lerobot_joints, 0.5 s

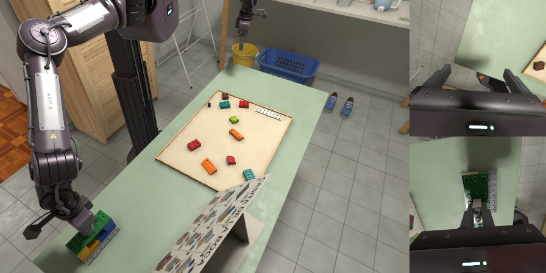R joints 79 108 -120 59 -55 23 -23, 93 -756 90, 1 0 -100, -94 33 0, 15. L joints -49 130 28 120 -53 9 149, 403 280 178, 0 0 -100, 0 -100 0, 110. Torso joints 805. Base. Camera 478 -962 795, -14 66 -74, 97 22 1
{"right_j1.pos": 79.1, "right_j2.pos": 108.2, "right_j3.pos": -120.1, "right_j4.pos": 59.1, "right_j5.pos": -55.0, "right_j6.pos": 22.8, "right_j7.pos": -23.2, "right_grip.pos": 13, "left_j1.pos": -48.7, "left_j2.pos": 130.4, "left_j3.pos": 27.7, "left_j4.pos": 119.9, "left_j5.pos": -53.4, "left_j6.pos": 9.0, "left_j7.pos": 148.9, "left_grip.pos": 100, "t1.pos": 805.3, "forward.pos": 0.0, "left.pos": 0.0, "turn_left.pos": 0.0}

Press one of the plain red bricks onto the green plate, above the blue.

{"right_j1.pos": 79.1, "right_j2.pos": 108.2, "right_j3.pos": -120.2, "right_j4.pos": 59.2, "right_j5.pos": -54.9, "right_j6.pos": 22.8, "right_j7.pos": -23.2, "right_grip.pos": 49, "left_j1.pos": -48.7, "left_j2.pos": 130.3, "left_j3.pos": 27.6, "left_j4.pos": 119.9, "left_j5.pos": -53.4, "left_j6.pos": 9.0, "left_j7.pos": 148.8, "left_grip.pos": 100, "t1.pos": 805.3, "forward.pos": 0.0, "left.pos": 0.0, "turn_left.pos": 0.0}
